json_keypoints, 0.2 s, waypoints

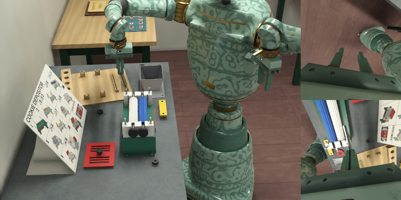R 515 -208 261, -1 0 -100, 74 -67 -1, 2. L 313 348 327, -1 1 -100, -52 -85 0, 42. Base. Camera 1516 937 1125, -60 -58 -56, -69 73 -2
{"right": {"points": [517.0, -208.6, 380.6, 507.1, -200.8, 260.7, 523.8, -215.9, 260.5]}, "left": {"points": [313.3, 347.1, 447.2, 296.3, 321.3, 327.2, 328.8, 374.6, 327.3]}, "base": [0.0, 0.0, 0.000]}

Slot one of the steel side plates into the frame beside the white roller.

{"right": {"points": [548.8, -162.9, 373.9, 540.8, -155.1, 254.0, 555.5, -168.8, 253.8]}, "left": {"points": [312.7, 347.4, 447.3, 295.9, 321.5, 327.2, 328.4, 374.7, 327.4]}, "base": [0.1, 0.0, 0.000]}
